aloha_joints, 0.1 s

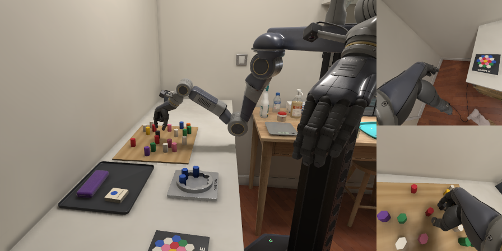R joints 78 26 -30 100 1 -85 40, 357 -590 97, 21 3 -98, 15 -99 0, 19, tips 15 23 124, 15 71 126, 7 43 74, -10 41 66, -21 39 59. L joints 44 87 -52 89 62 -98 33, 559 240 353, 0 0 -100, -100 0 0, 96, tips 15 12 123, 21 -106 124, 4 -106 125, -13 -107 122, -28 -104 102. Torso joints 602. Base. Camera 957 401 522, -58 -74 -34, -79 62 -1
[0.775, 1.527, -0.911, 1.560, 1.081, -1.711, 0.575, 1.00, 0.015, 0.012, 0.123, 0.021, -0.106, 0.124, 0.004, -0.106, 0.125, -0.013, -0.107, 0.122, -0.028, -0.104, 0.102, 1.360, 0.450, -0.529, 1.737, 0.010, -1.486, 0.699, 0.20, 0.015, 0.023, 0.124, 0.015, 0.071, 0.126, 0.007, 0.043, 0.074, -0.010, 0.041, 0.066, -0.021, 0.039, 0.059, 0.602, 0.000, 0.000, 0.000]

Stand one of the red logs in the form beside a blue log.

[0.774, 1.527, -0.911, 1.559, 1.081, -1.711, 0.575, 1.00, 0.015, 0.012, 0.123, 0.021, -0.106, 0.124, 0.004, -0.106, 0.125, -0.013, -0.107, 0.122, -0.028, -0.104, 0.102, 1.369, 0.507, -0.464, 1.634, -0.014, -1.442, 0.773, 0.20, 0.015, 0.023, 0.125, 0.015, 0.071, 0.126, 0.006, 0.044, 0.074, -0.010, 0.041, 0.066, -0.022, 0.039, 0.059, 0.602, 0.000, 0.000, 0.000]
